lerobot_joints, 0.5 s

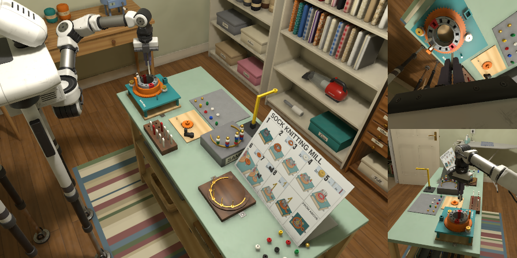R joints -72 115 70 105 60 101 -105, 657 90 252, 1 0 -100, 90 -43 1, 5. Torso joints 547. Base. Camera 179 -1167 1083, 36 62 -69, 86 -50 0
{"j1.pos": -72.2, "j2.pos": 115.0, "j3.pos": 70.0, "j4.pos": 105.3, "j5.pos": 60.2, "j6.pos": 100.5, "j7.pos": -105.2, "grip.pos": 5, "t1.pos": 547.0, "forward.pos": 0.0, "left.pos": 0.0, "turn_left.pos": 0.0}

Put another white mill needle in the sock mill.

{"j1.pos": -81.7, "j2.pos": 113.3, "j3.pos": 70.1, "j4.pos": 105.6, "j5.pos": 61.7, "j6.pos": 101.2, "j7.pos": -142.6, "grip.pos": 0, "t1.pos": 548.2, "forward.pos": 0.0, "left.pos": 0.0, "turn_left.pos": 0.0}
